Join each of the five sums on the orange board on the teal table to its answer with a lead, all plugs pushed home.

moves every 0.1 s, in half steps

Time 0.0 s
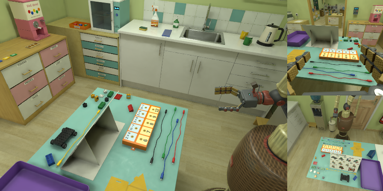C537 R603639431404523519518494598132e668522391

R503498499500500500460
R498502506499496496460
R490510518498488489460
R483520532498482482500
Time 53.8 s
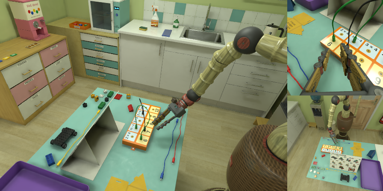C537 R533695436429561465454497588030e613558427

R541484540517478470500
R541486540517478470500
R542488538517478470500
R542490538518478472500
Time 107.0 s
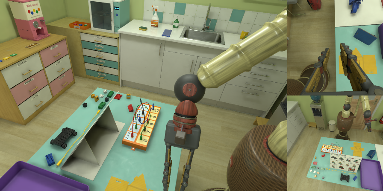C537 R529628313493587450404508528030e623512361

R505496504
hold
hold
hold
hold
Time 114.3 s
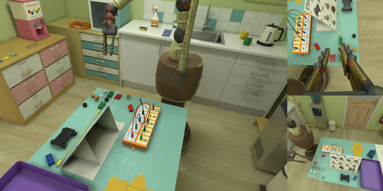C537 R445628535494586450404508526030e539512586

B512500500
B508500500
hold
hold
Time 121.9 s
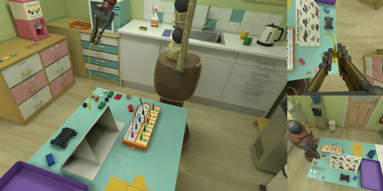C537 R438591493462588472409470529012e547508571

R546464575504500499500
R549470580506502500500
R550476583506502500500
R553478586508502501500
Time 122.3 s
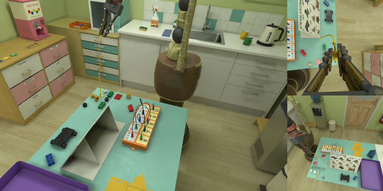C537 R448586510461589475409468528012e560503582

R555480591510502501500
R557482594509502503500
R556484595509504503500
R556486595510504501500
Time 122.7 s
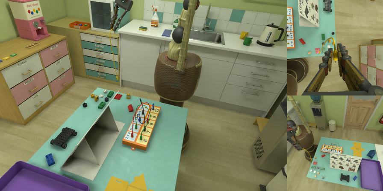C537 R460582530458589481411464528012e577501593

R550488583510504501500
R539490564508502501500
R522494535506502500500
hold
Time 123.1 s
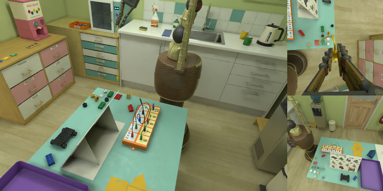C537 R467581542457589485412462528012e588501599

hold
R502498501
hold
R507494504
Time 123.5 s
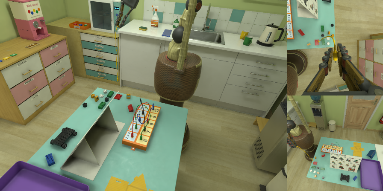C537 R467581541457589486412462528012e588501599

R507494504
R505494504
R505494504
R503496503
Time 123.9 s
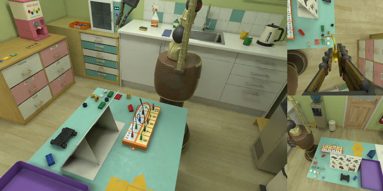C537 R467581542457589486412462528012e588501599

hold
hold
hold
hold
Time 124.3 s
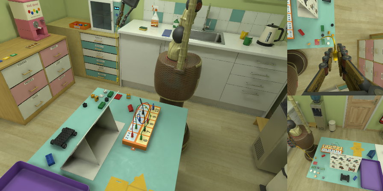C537 R467581542457589486412462528012e588501599

hold
hold
hold
hold
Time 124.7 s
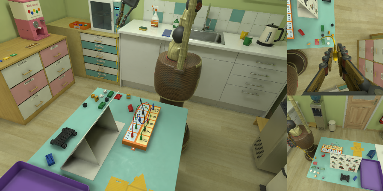C537 R467581542457589486412462528012e588501599

hold
hold
hold
B496500500
B489500500
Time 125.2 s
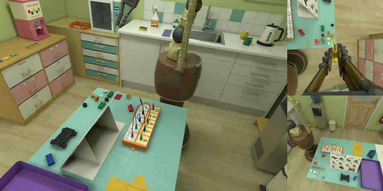C537 R467581542458590486412462528012e589501599

B479501500
B469501500
B460501500
B452501500
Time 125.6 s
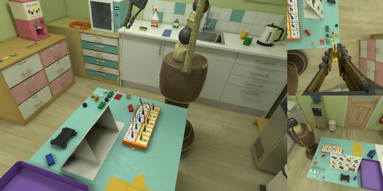C537 R482581536457589486412462528012e601501595

B446502500
B441502500
B436502500
B433502500
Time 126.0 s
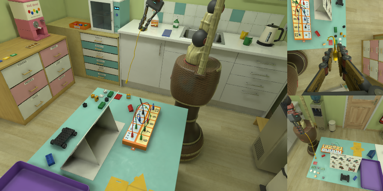C537 R506581527457589486412462528012e625501586

B432502500
B433502500
B434502500
B437502500
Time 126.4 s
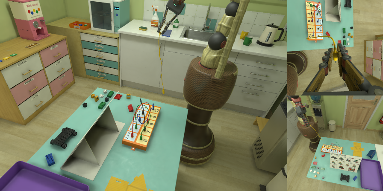C537 R534581516457589486412462528012e652501575

B441502500
B447501500
B454501500
B461501500
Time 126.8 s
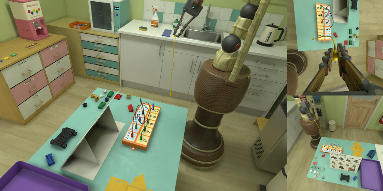C537 R555581508457589486412462528012e674501566

B470501500
B479501500
B489500500
B496502500
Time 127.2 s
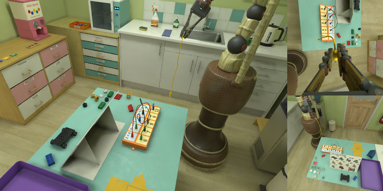C537 R563581505457589487412462528012e683501562

B497507500
B494515500
B489523500
B486530500
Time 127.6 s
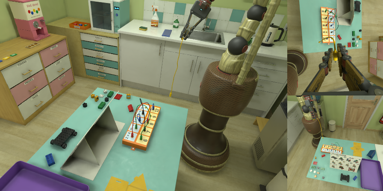C537 R562581497458589486412462528012e684501556

B483535499
B481539499
B480541499
B480541500
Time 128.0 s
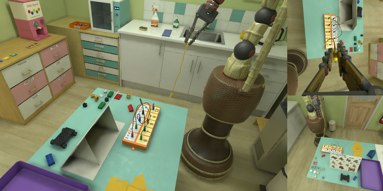C537 R565581480457589486412462528012e686501538

B481539500
B483536500
B485532499
B487526499
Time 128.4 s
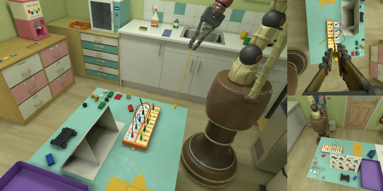C537 R566581461457589487412462528012e688501520

B490519500
B495511500
hold
hold
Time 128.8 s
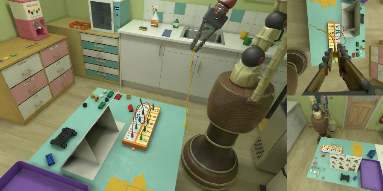C537 R567581457457589487412462528012e689501514

hold
hold
hold
hold
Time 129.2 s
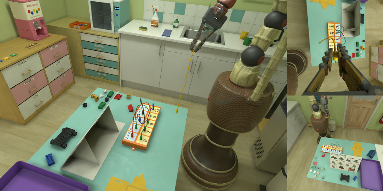C537 R567581457457589487412462528012e688501514

hold
hold
hold
hold
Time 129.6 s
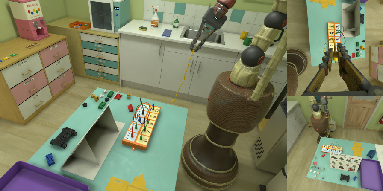C537 R567581457457589486412462528012e688501514

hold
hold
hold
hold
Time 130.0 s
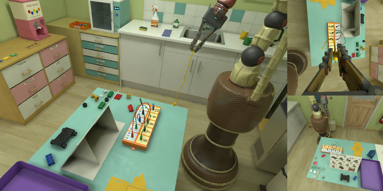C537 R567581457457589487412462528012e688501514

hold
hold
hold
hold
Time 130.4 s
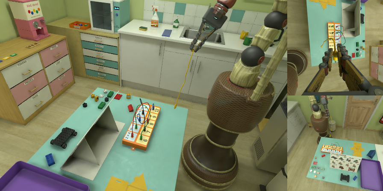C537 R567581457457589487412462528012e688501514

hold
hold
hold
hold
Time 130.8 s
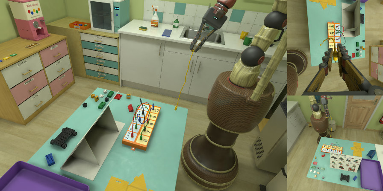C537 R567581457457589487412462528012e688501514

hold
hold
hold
R494508475505498504500
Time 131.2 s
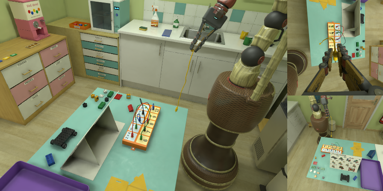C537 R567581457457589487412462528012e688501514

R484518448511494510500
R476526428517494512500
R474530423516494514500
R475532424514494513500
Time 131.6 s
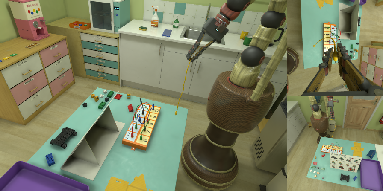C537 R560588441450586496415451519012e677501508

R479532427513494513500
R478534429513494511500
R477538431512496508500
R477544437511496506500
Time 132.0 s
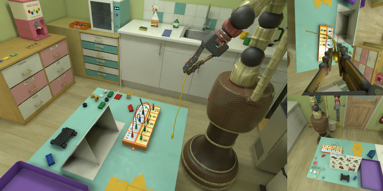C537 R555597425444583504418444511012e665504495

R479550444508498501500
R484558461504498493500
R488566479502498488500
R495572509498500487500
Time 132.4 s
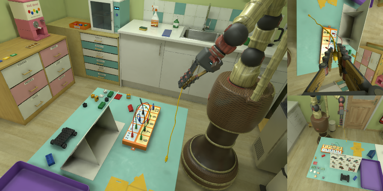C537 R551611417449586507414449507012e654509483

R502576532494500485500
R507576553493498485500
R511576567491500484500
R513576574489500483500
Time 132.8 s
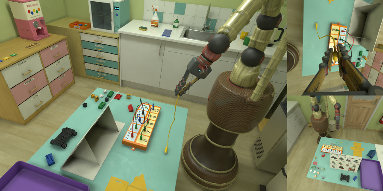C537 R551627427458591502410458509012e650510484

R514576577487500483500
R514576577484500484500
R511574578482498485500
R513574580480498485500
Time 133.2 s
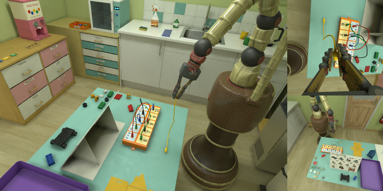C537 R553645444470595491405472513012e645512490

R513572580477500486500
R509568579475502487500
R504564580472502488500
R495558581469504491500
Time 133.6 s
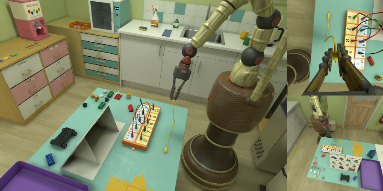C537 R554662463481593469403487519012e636517498

R487554580465508497500
R478546575464512500500
R474540569465512503500
R471534566465512503500
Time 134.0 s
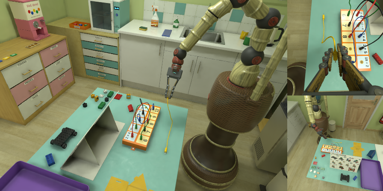C537 R549673480479582447404494529012e627530511

R468532567465514505500
R468534569466516507500
R468534567465516509500
R468534567467518510500
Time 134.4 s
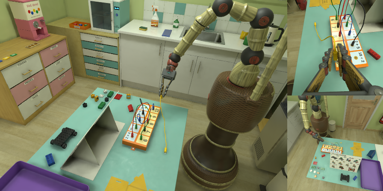C537 R541681495468563430409499540012e616545526

R468536567468520512500
R468536563471520516500
R464536555473520516500
R459536534473520518500
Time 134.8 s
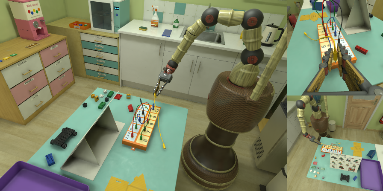C537 R532689508452543423415500553012e609563540

R454536512473520518500
R450532479475516517500
R449526451480510516500
R458524443485508512500
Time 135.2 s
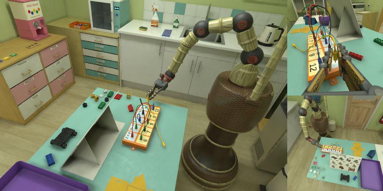C537 R521697503440522423421500561012e601583542

R470520452491506508500
R485510469494502504500
hold
hold
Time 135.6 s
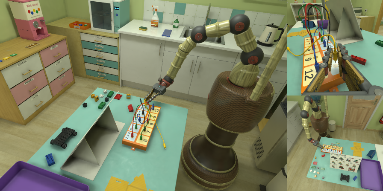C537 R518699498438518423422500563012e598589538

R503496499
Re508508496
hold
hold
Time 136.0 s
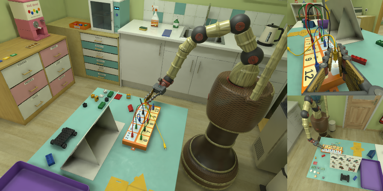C537 R518699498438518423422500563012e598590538

hold
hold
R505502504501500503500
R507508504502500505500
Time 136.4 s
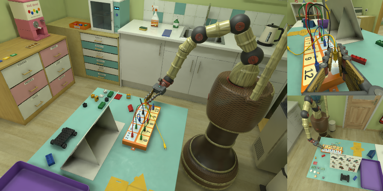C537 R518700498438518423422499563012e598590538

R507508504
R504506501
R502504501
R503504499
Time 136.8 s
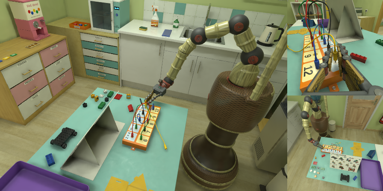C537 R519702498438518423422498563012e598592538

R502504501
R502504501
hold
R502502501
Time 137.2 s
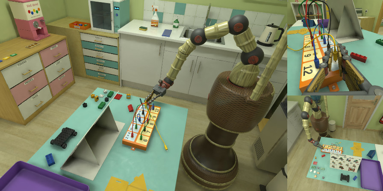C537 R519703498438517423422498562012e598594538

hold
hold
R504506501
R504510499
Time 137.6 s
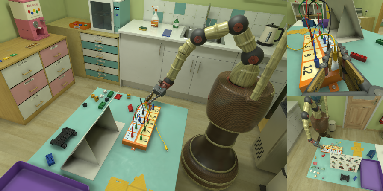C537 R519703498438517423422498562012e598594539

R504514499
R504514499
R504518499
R504520499
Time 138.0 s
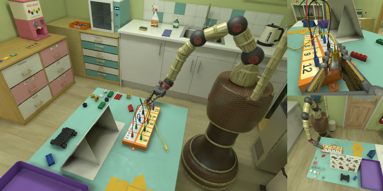C537 R519705498438515423422497562012e597596539

hold
hold
hold
hold
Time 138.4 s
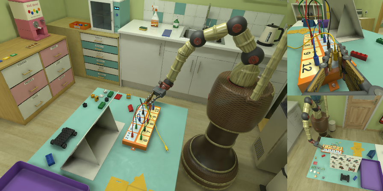C537 R519706498438515423422498562012e597597539

hold
R503504499
R503496499503500497511
R502494501
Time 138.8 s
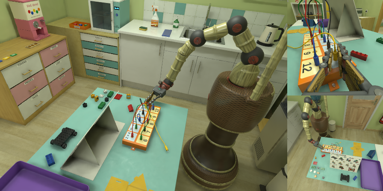C537 R519706498438517423422498562012e597596539

hold
hold
hold
hold
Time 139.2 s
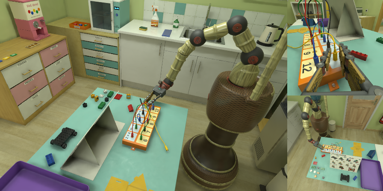C537 R519705498438517423422498562023e597595539

R507494504503500499508
R521482524509500492500
R540470543517500487500
R553460548523498483500
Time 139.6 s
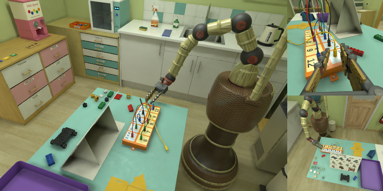C537 R524702505440528426422497562030e601587541

R561458538527494477500
R555460506529488476500
R548466472529484476500e534412457
R541470442529480478500
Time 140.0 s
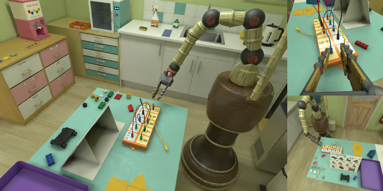C537 R535694504452553430417498555030e610565537

R539472424529478483500
R535476411529476484500
R534478402527476484500
R529482398526476486500
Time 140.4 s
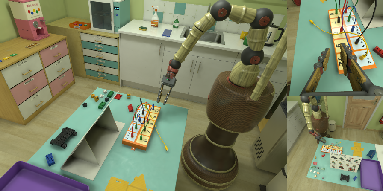C537 R542690483471572437408499540030e614550521

R525484397527474488500
R521488397529474489500
R516492400529476491500
R514496399528476493500
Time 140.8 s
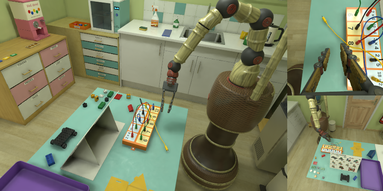C537 R546688460488586451403499522030e613542504

R511500400528476493500
R507502401527476495500
R504506402528476497500
R503508404530476498500
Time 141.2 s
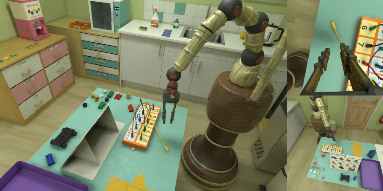C537 R547690438499596471400500504030e609540484

R502510403530476500500
R499512404529476502500
R500514407527476503500
R501512418524480504500
